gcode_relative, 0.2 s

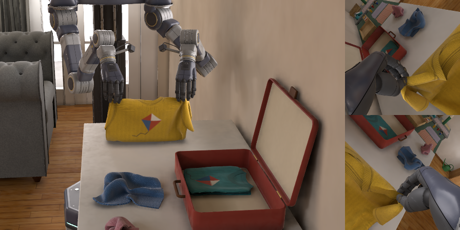R 551 -38 194, 0 0 -100, 99 17 0, 0, tips 16 43 123, 19 57 126, 5 55 124, -12 50 122, -27 52 109. L 572 206 194, 0 0 -100, -94 33 0, 0, tips 16 -49 120, 23 -58 125, 5 -56 124, -12 -53 122, -28 -54 109. Base. Camera 2482 -266 858, -91 21 -35, 22 98 2

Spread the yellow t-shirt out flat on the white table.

T1 G91 G1 X15.2 Y-1.8 Z-16.7 A-0.1 B0.1 C-0.4 S0.0
T2 G91 G1 X15.8 Y-0.8 Z-17.0 A0.0 B0.1 C0.4 S0.0
